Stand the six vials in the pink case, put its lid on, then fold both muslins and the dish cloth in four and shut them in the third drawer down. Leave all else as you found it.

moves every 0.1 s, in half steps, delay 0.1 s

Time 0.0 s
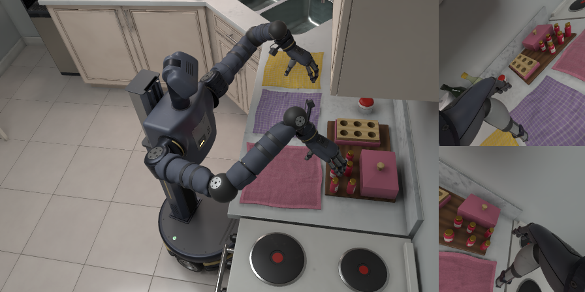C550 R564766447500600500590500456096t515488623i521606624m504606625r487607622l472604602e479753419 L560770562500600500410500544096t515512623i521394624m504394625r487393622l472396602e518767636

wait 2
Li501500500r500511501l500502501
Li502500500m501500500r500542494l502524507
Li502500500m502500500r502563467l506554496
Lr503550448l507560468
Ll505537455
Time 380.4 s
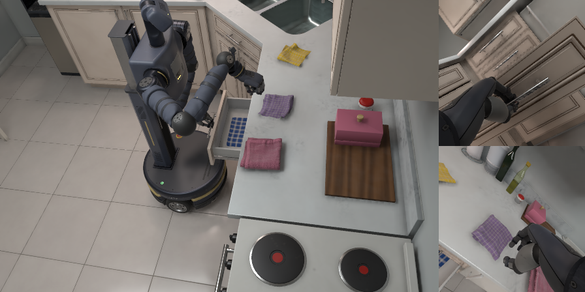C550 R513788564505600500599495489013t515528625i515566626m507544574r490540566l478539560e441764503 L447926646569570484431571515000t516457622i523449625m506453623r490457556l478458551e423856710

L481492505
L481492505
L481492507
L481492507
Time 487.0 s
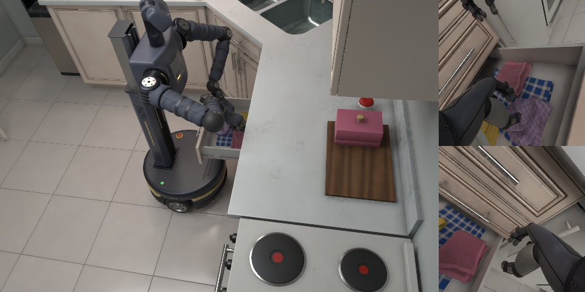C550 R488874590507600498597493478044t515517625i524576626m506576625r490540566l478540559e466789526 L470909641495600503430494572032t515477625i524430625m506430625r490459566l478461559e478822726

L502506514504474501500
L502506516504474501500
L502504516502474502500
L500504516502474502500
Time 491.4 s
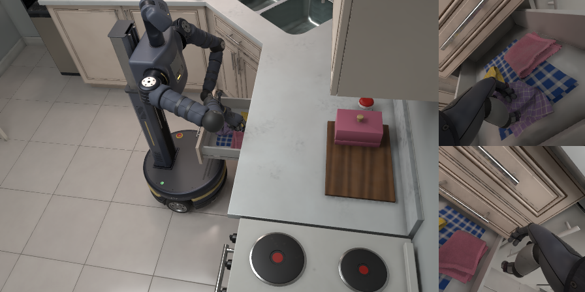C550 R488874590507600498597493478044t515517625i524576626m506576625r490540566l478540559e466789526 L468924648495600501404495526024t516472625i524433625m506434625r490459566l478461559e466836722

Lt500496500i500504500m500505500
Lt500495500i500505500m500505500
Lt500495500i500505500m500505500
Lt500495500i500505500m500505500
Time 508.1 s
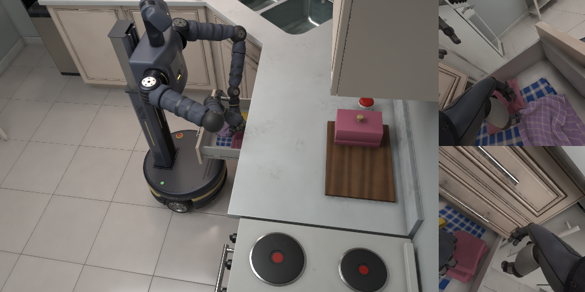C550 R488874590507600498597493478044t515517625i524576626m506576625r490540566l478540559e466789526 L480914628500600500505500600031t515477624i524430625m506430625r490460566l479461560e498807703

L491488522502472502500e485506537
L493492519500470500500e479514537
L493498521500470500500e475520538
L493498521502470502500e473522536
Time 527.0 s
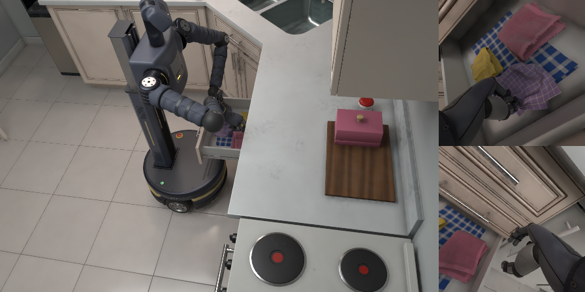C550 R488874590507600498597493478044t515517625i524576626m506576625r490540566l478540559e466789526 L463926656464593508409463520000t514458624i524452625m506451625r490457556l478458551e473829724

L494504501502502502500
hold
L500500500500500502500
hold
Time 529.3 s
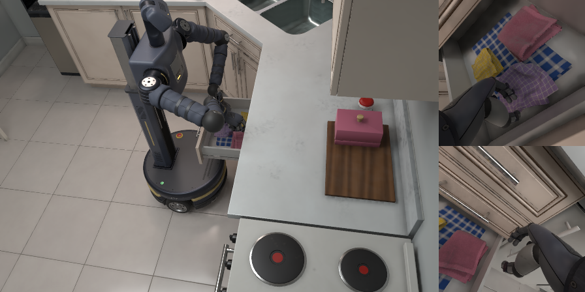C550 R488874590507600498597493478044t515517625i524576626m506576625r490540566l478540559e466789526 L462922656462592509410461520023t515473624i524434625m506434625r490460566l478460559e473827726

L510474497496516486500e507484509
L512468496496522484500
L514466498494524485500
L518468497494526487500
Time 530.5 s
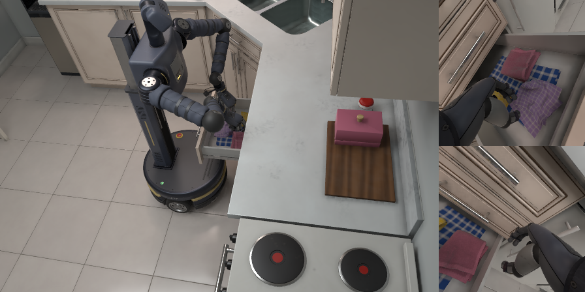C550 R488874590507600498597493478044t515517625i524576626m506576625r490540566l478540559e466789526 L473905653488599510428485568023t515473624i524434625m506434625r490460566l478460559e477813734

L519476493495528493500
L519478493495528493500
L518480495495524495500
L516484496495520497500
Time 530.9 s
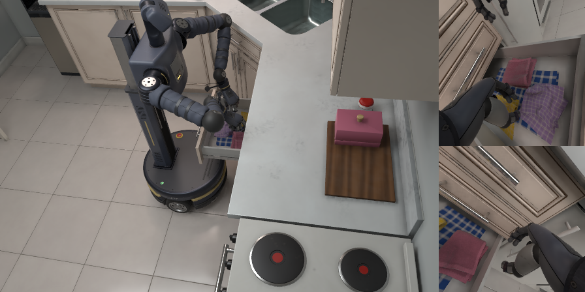C550 R488874590507600498597493478044t515517625i524576626m506576625r490540566l478540559e466789526 L478900651495600507444491582023t515473624i524434625m506434625r490460566l478460559e479806736

L512488496496516499500
L508492497498510498500
hold
L500498500
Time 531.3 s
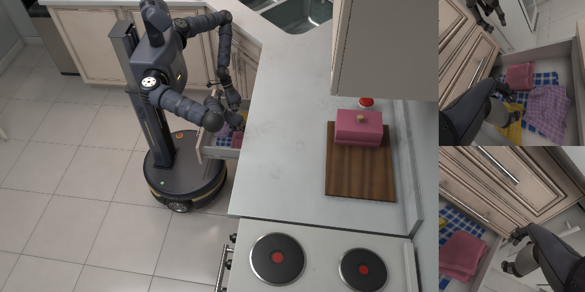C550 R488874590507600498597493478044t515517625i524576626m506576625r490540566l478540559e466789526 L480897651498600505454495588023t515473624i524434625m506434625r490460566l478460559e480802736

L500498500500500500500
hold
L500500500i500499500
Lt515494500i501490501m500495502r500500502
Lt538477492i502463497m500478505r500500517l501501507
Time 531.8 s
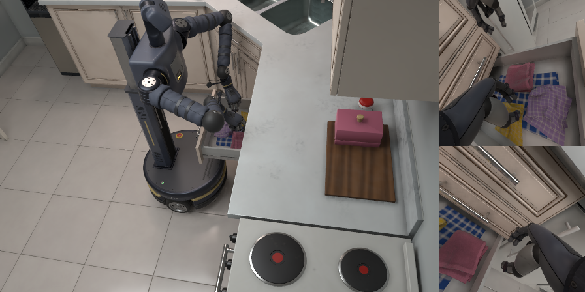C550 R488874590507600498597493478044t515517625i524576626m506576625r490540566l478540559e466789526 L480896650498600505454495589023t515473624i524434625m506434625r490460566l478460559e480802736

Lt548458477i503440485m500444498r497473548l497493530
Lt535446462i501442477m498432485r493422545l487458544
Lt503444456i500462476m498446479r493403514l480423521
Lt489463470i500483485m498473483r496425483l484427494
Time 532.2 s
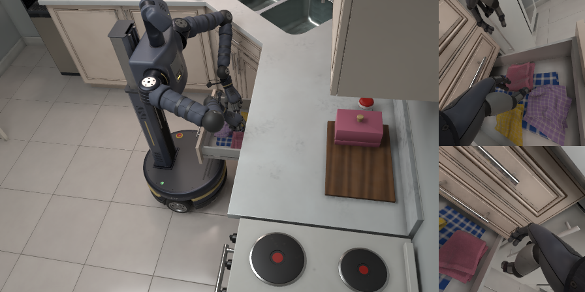C550 R488874590507600498597493478044t515517625i524576626m506576625r490540566l478540559e466789526 L480896650498600505454495589041t567433604i527375614m506380625r487432616l475452592e480802736

Lt490484487i500496496m499489491r500474487l494465487
Lt495498500i500504504m500502501r500497497l499490491
Lt497508510i502511510m500549519r501523514l501505504
Lt490515516i502521516m501597498r504575510l508542514
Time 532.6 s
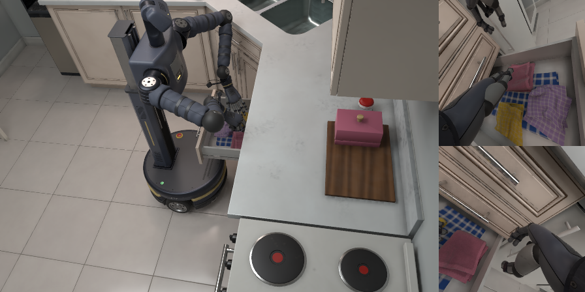C550 R488874590507600498597493478044t515517625i524576626m506576625r490540566l478540559e466789526 L480896650498600505454495589026t559398575i526361602m504353608r483362604l459383591e480802736

Lt481520516i502524516m501594456r507596471l517576493
Lt480515510i501518510m500553442r506569444l516569462
Lt485506502i500510505m500513463r503525450l517532452
Lt493503499
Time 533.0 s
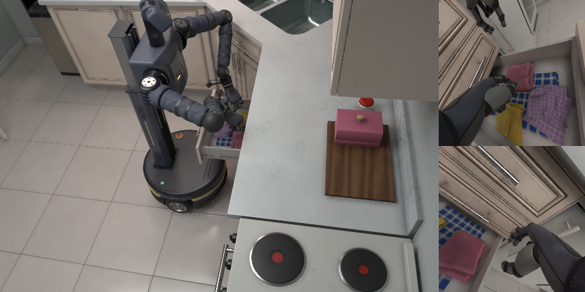C550 R488874590507600498597493478044t515517625i524576626m506576625r490540566l478540559e466789526 L480896650498600505454495589000t539417594i529386620m505459580r490461583l474458584e480802736

Lt498503501m500500493r500500494l499500490
Li500501500m500499495r500499495l500499497
Lt500503501e489508508
Lt500501500e474522516
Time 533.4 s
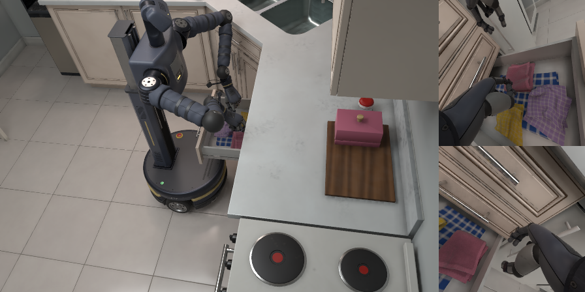C550 R488874590507600498597493478044t515517625i524576626m506576625r490540566l478540559e466789526 L480896650498600505454495589000t533421594i529390622m505460565r490463561l478463555e480802736

Le466528519
Le464528519
Le462528520
Le464530515
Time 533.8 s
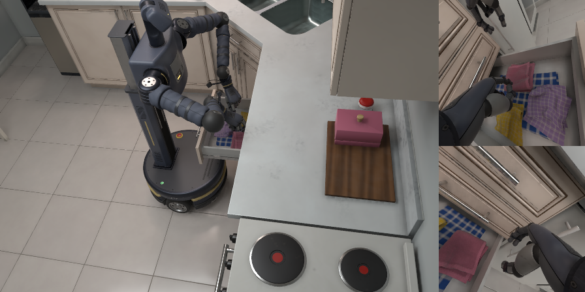C550 R488874590507600498597493478044t515517625i524576626m506576625r490540566l478540559e466789526 L480896650498600505454494589000t533422594i529390621m505460564r490462558l478462554e474807740

Le464528513
L500500500e463528511
Le463528509
Le463528507
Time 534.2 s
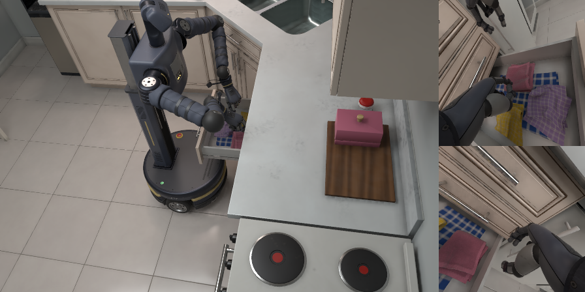C550 R488874590507600498597493478044t515517625i524576626m506576625r490540566l478540559e466789526 L480896650498600505454495589000t533422594i529390621m505460564r490462558l478462554e466813743

Le462528506
Le460530506
Le460530504
Le458530502
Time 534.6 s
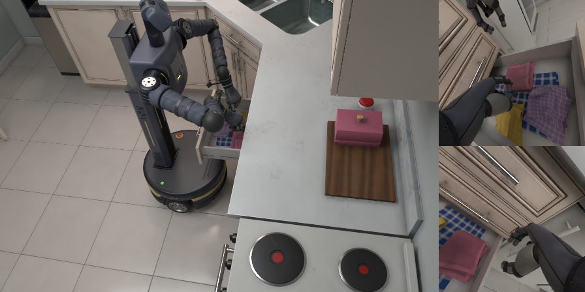C550 R488874590507600498597493478044t515517625i524576626m506576625r490540566l478540559e466789526 L480897650498600505454495589000t533422594i529390621m505460564r490462558l478462554e458820744

Le457532498
Le455534496
L500500500500502500500e457532494
L498502500500506500500e475516498
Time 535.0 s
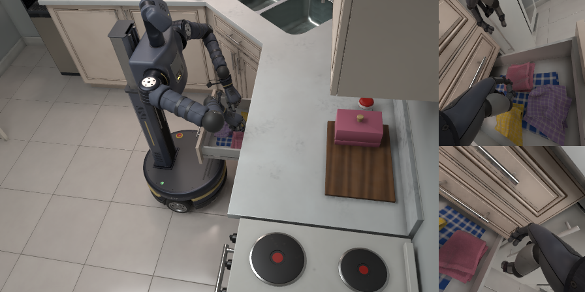C550 R488874590507600498597493478044t515517625i524576626m506576625r490540566l478540559e466789526 L480897650498600505454495589000t533422594i529390621m505460564r490462558l478462554e448827744

L494506503498512500500e498498500
L492508503498520502500
L490510503498526502500
L488510504498528502500
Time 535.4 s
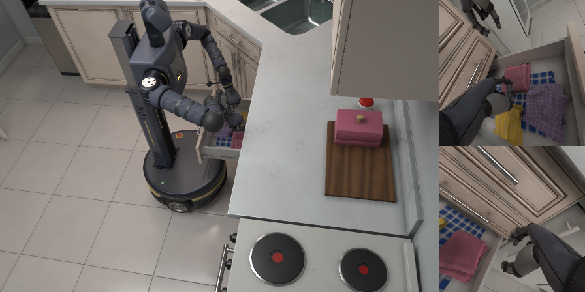C550 R488874590507600498597493478044t515517625i524576626m506576625r490540566l478540559e466789526 L479898651497600504462495592000t533422594i529390621m505460564r490462558l478462554e447827744

L488512504499528504500
L488512504499528504500
L488512504498528502500
L486510504498528502500
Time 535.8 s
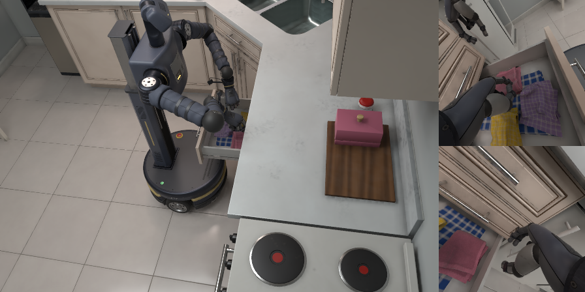C550 R488874590507600498597493478044t515517625i524576626m506576625r490540566l478540559e466789526 L477900652496600504483495598000t533422594i529390621m505460564r490462558l478462554e451824744

L488510504499528504500
L488512504499528504500
L488512504499530504500
L486512504498530502500
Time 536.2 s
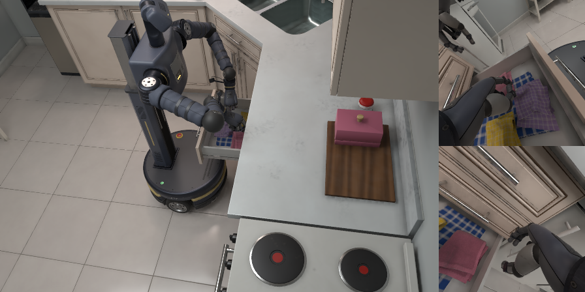C550 R488874590507600498597493478044t515517625i524576626m506576625r490540566l478540559e466789526 L474903653494600504504496600000t533422594i529390621m505460564r490462558l478462554e455823743

L488510504498528502500
L488512504499528504500
L488512504499528504500
L488512504498528502500
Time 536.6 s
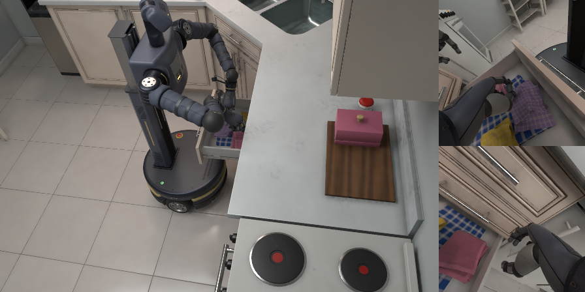C550 R488874590507600498597493478044t515517625i524576626m506576625r490540566l478540559e466789526 L472905653493600504525498597000t533422594i529390621m505460564r490462558l478462554e458824741

L488512504498528502500
L488514504501528504500
L488518504501528504500
L488524502498520502500
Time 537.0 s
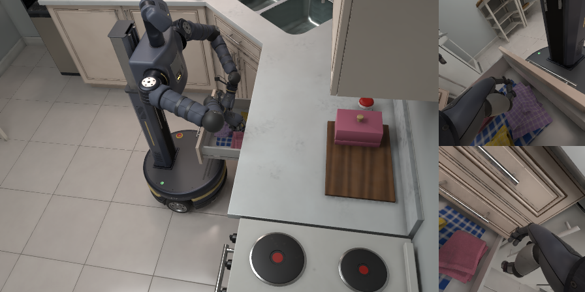C550 R488874590507600498597493478044t515517625i524576626m506576625r490540566l478540559e466789526 L469908654492600505545499589000t533422594i529390621m505460564r490462558l478462554e460826738

L486530502500510500500
L486536502500504500500
L488540502
L488540500
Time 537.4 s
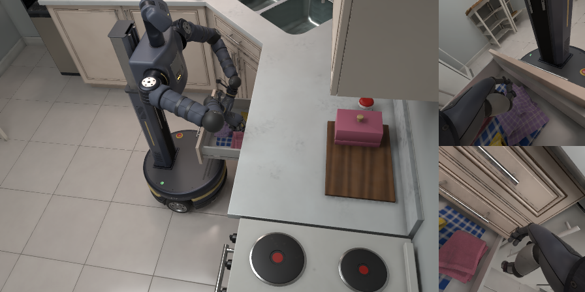C550 R488874590507600498597493478044t515517625i524576626m506576625r490540566l478540559e466789526 L466914655491599505554500584000t533422594i529390621m505460564r490462558l478462554e460830735

L490534499
L492524501
L496516501
L498508500
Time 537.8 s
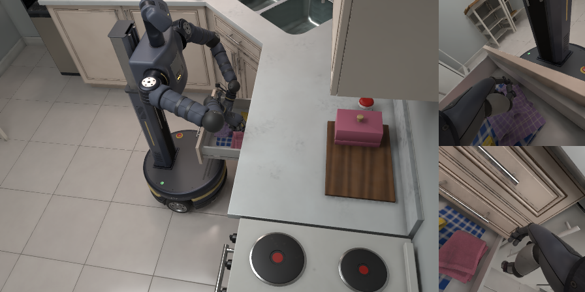C550 R488874590507600498597493478044t515517625i524576626m506576625r490540566l478540559e466789526 L464922655491599505554501584000t533422594i529390621m505460564r490462558l478462554e459833733

hold
hold
L498502500
L496506503
L494508503502500500500
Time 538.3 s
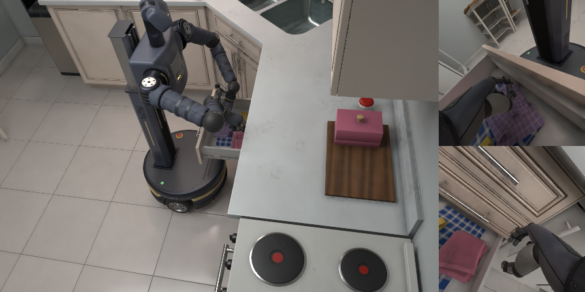C550 R488874590507600498597493478044t515517625i524576626m506576625r490540566l478540559e466789526 L464923655491599505554500584000t533422594i529390621m505460564r490462558l478462554e459833732

L496510501
L498510500
L500510500
L500512500
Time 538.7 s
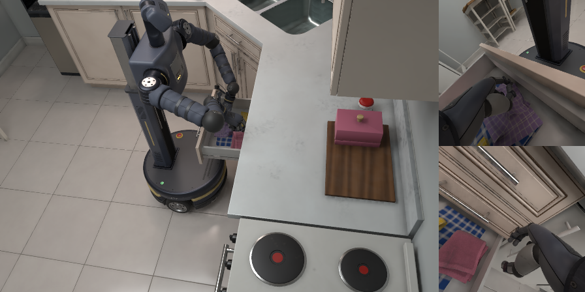C550 R488874590507600498597493478044t515517625i524576626m506576625r490540566l478540559e466789526 L463925655491599506554500584000t533422594i529390621m505460564r490462558l478462554e458834732

L500512500
L500510500
L502510500
L502510500
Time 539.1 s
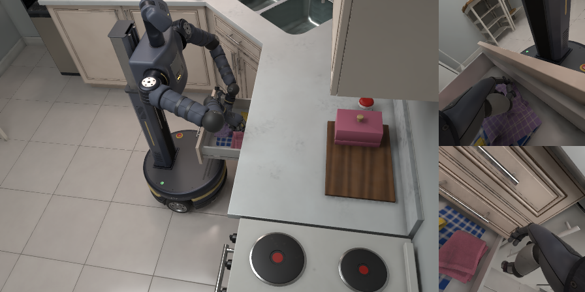C550 R488874590507600498597493478044t515517625i524576626m506576625r490540566l478540559e466789526 L463928655491599506554500584000t533422594i529390621m505460564r490462558l478462554e458835731

L500508500
L500508500
L500506500
L500504498
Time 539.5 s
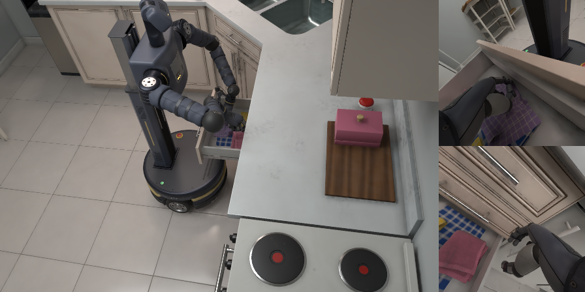C550 R488874590507600498597493478044t515517625i524576626m506576625r490540566l478540559e466789526 L463930655491599506554500584000t533422594i529390621m505460564r490462558l478462554e458836730

L500504500
L500504500
L500504500
L500504500
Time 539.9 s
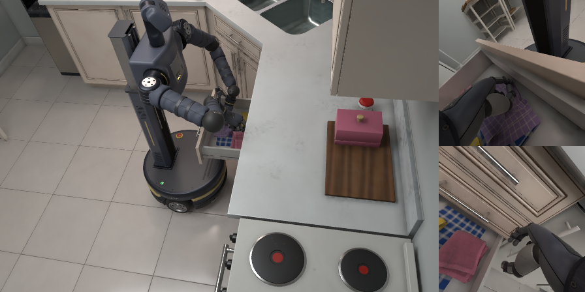C550 R488874590507600498597493478044t515517625i524576626m506576625r490540566l478540559e466789526 L463930655491599506554500584000t533422594i529390621m505460564r490462558l478462554e458837729

hold
L500504500
hold
L498504500
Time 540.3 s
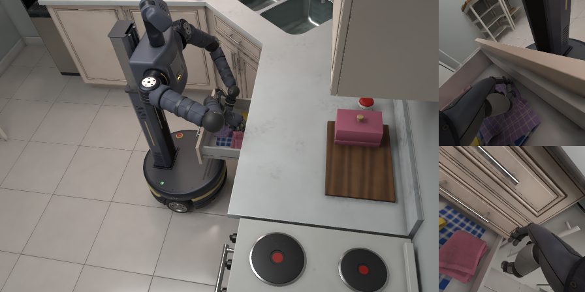C550 R488874590507600498597493478044t515517625i524577626m506576625r490540566l478540559e466789526 L463931655491599506554500584000t533422594i529390621m505460564r490462558l478462554e458837729

hold
L500502500
L500504500
L500504500
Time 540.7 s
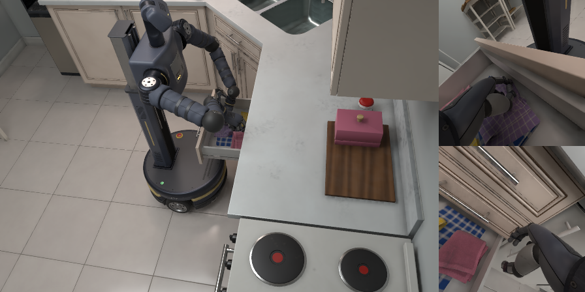C550 R488874590507600498597493478044t515517625i524576626m506576625r490540566l478540559e466789526 L463932655491599506554500584000t533422594i529390621m505460564r490462558l478462554e457838728

L500504500
L500506500
hold
L500500500
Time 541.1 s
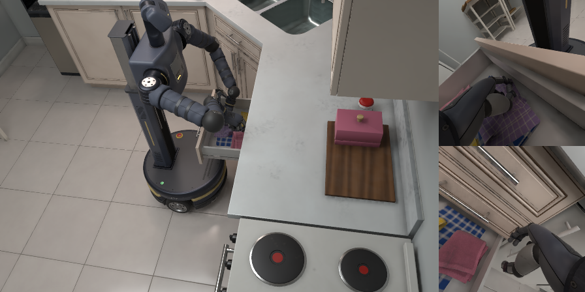C550 R488874590507600498597493478044t515517625i524576626m506576625r490540566l478540559e466789526 L463932655491599506554500584000t533422594i529389621m505460564r490462558l478462554e457838728

hold
hold
Li499502501
hold
hold
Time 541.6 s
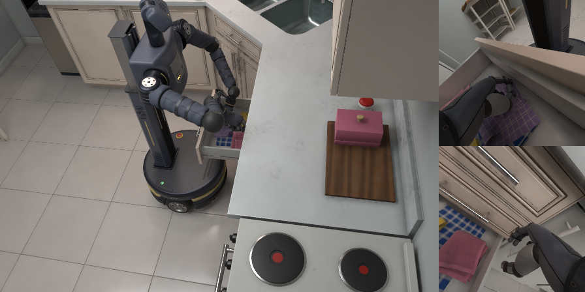C550 R488874590507600498597493478044t515517625i524576626m506576625r490540566l478540559e466789526 L463932655491599506554500584000t533422594i529390621m505460564r490462558l478462554e457838728

hold
L500502498
L499502494
L499502492
L499502492
L499502492
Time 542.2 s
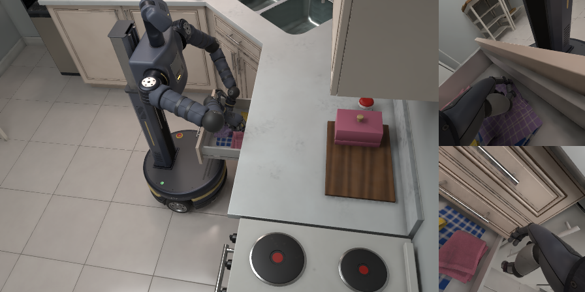C550 R488874590507600498597493478044t515517625i524576626m506576625r490540566l478540559e466789526 L463932654491599506554500584000t533422594i529390621m505460564r490462558l478462554e458838728

L499502492
L499502492
L499502492
L499502492
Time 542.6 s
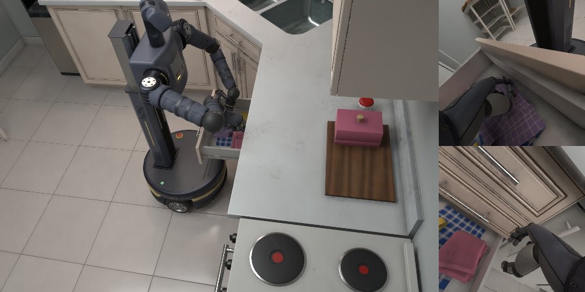C550 R488874590507600498597493478044t515517625i524576626m506576625r490540566l478540559e466789526 L463932652491599506554500584000t533422594i529390621m505460564r490462558l478462554e458839727

L499502492
L499502492
L499502492
L501502494
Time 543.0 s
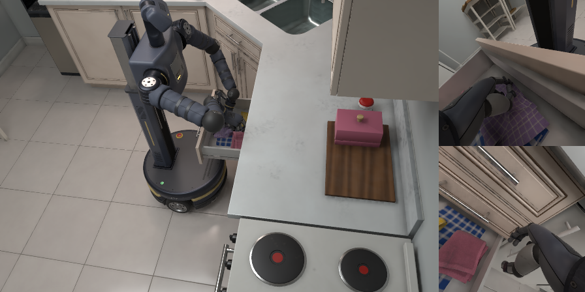C550 R488874590507600498597493478044t515517625i524576626m506576625r490540566l478540559e466789526 L462932650491599506554500584000t533422594i529390621m505460564r490462558l478462554e458839726

L501502496
L499502496
L500502498
Li499500500
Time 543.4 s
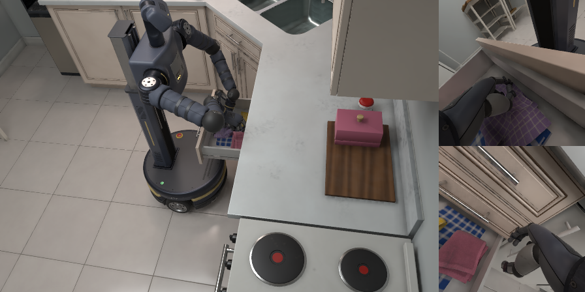C550 R488874590507600498597493478044t515517625i524576626m506576625r490540566l478540559e466789526 L462932649491599506554500584000t533422594i529391622m505460564r490462558l478462554e458840725

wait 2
L500492500
L500482502
L505474505
L507468509i501500500
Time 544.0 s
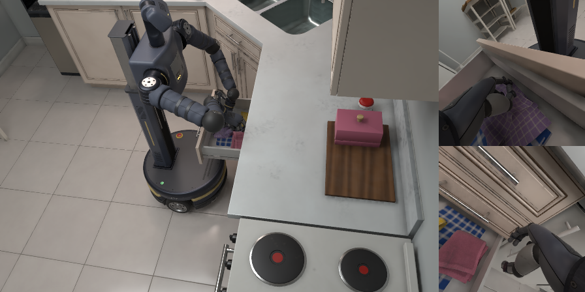C550 R488874590507600498597493478044t515517625i524576626m506576625r490540566l478540559e466789526 L462930650491599506554500584000t533422594i528390621m505460564r490462558l478462554e458839726

L513468518
L516474526
L517482532
L513488534
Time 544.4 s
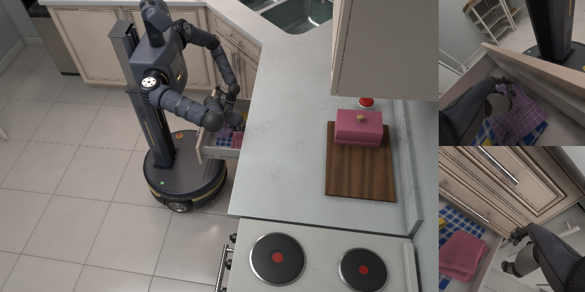C550 R488874590507600498597493478044t515517625i524576626m506576625r490540566l478540559e466789526 L465924653492599506554500584000t533422594i529390621m505460564r490462558l478462554e459835730

L512494539
L512500543
L510502543
L510500543
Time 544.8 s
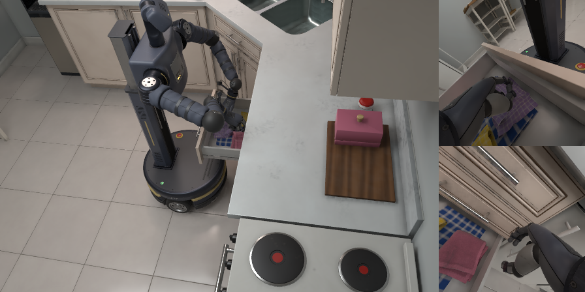C550 R488874590507600498597493478044t515517625i524576626m506576625r490540566l478540559e466789526 L468922661491599506554500584000t533422594i529390621m505460564r490462558l478462554e458831735

L510500541
L510502541
L510504541
L510508539
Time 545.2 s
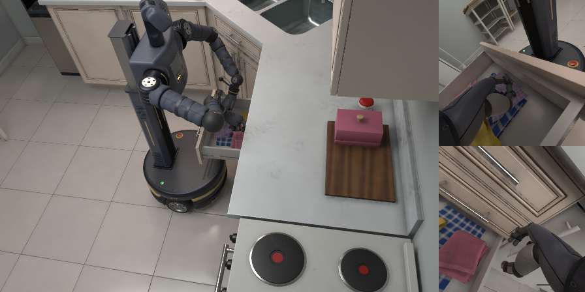C550 R488874590507600498597493478044t515517625i524576626m506576625r490540566l478540559e466789526 L470923671491599506554500584000t533422594i529390621m505460564r490462558l478462554e457828739

L506512529
L503516524
L502516516
L501512510
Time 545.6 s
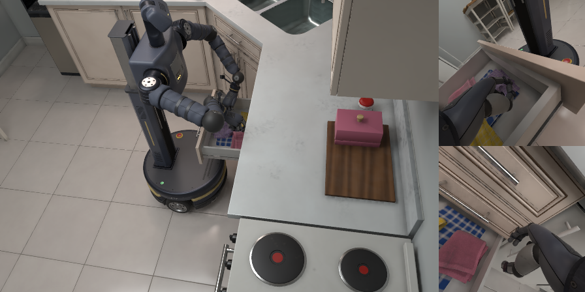C550 R488874590507600498597493478044t515517625i524576626m506576625r490540566l478540559e466789526 L471925678491599506554500584000t533422594i529390621m505460564r490462558l478462554e455827740

hold
hold
hold
L498498498504500497500
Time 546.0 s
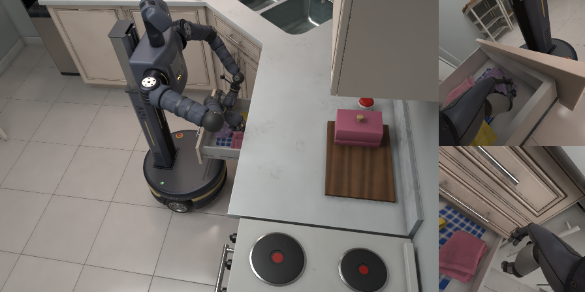C550 R488874590507600498597493478044t515517625i524576626m506576625r490540566l478540559e466789526 L471927679491599506554500584000t533422594i529390621m505460564r490462558l478462554e455827740

L496494499509500493500
L496492499515500490500
L495490497517500489500
L495492495519500489500e512490500
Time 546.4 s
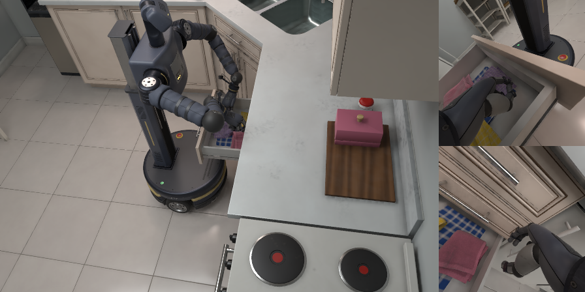C550 R488874590507600498597493478044t515517625i524576626m506576625r490540566l478540559e466789526 L471925679497599514554490584000t533422594i529390621m505460564r490462558l478462554e455826741

L497496494517500489500
L497500496513500492500
L498504498
L500508498502500498500
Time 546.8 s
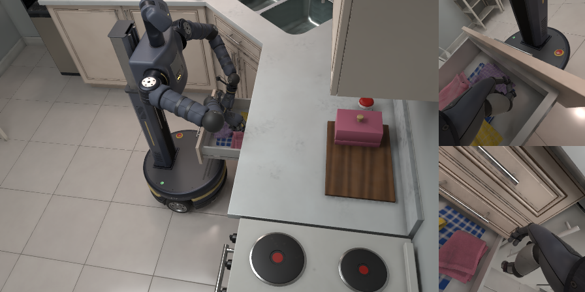C550 R488874590507600498597493478044t515517625i524576626m506576625r490540566l478540559e466789526 L470925678503597525553478582000t533422594i529390621m505460564r490462558l478462554e457825741

L500510500
L498508500
L498508500
L500506500
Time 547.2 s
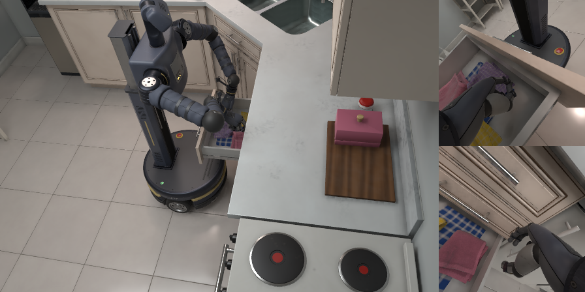C550 R488874590507600498597493478044t515517625i524576626m506576625r490540566l478540559e466789526 L470927678504597525553477582000t533422594i529390621m505460564r490462558l478462554e457826740

L500504500
L500504500
L500504500
hold
